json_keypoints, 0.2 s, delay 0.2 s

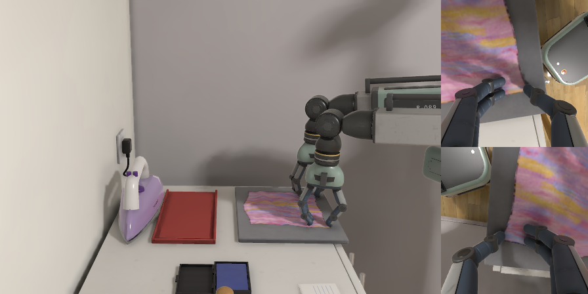R 366 -482 29, 3 -1 -100, 97 -24 3, 30, tips 0 -24 145, 12 23 147, -12 23 147. L 451 -324 30, 2 -2 -100, -73 69 -3, 29, tips 0 23 145, 12 -23 147, -12 -23 147. Camera 1174 554 539, -43 -86 -28, -89 45 1
{"right": {"points": [362.4, -481.6, 149.4, 341.7, -476.5, 28.7, 390.0, -488.3, 30.2], "thumb": [0.0, -24.0, 145.4], "index": [11.5, 22.9, 146.5], "middle": [-11.5, 22.9, 146.5]}, "left": {"points": [448.3, -321.7, 149.5, 433.1, -307.2, 28.8, 468.9, -340.9, 30.3], "thumb": [0.0, 23.3, 145.3], "index": [11.5, -22.9, 147.1], "middle": [-11.5, -22.9, 147.1]}}

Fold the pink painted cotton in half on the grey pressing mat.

{"right": {"points": [362.7, -481.8, 146.2, 342.9, -476.9, 25.5, 389.5, -488.2, 26.9], "thumb": [0.0, -22.0, 145.6], "index": [11.5, 22.0, 146.5], "middle": [-11.5, 22.0, 146.5]}, "left": {"points": [448.6, -321.7, 144.9, 434.4, -308.2, 24.3, 468.2, -340.1, 25.7], "thumb": [0.0, 21.1, 145.2], "index": [11.5, -20.0, 146.1], "middle": [-11.5, -20.0, 146.1]}}
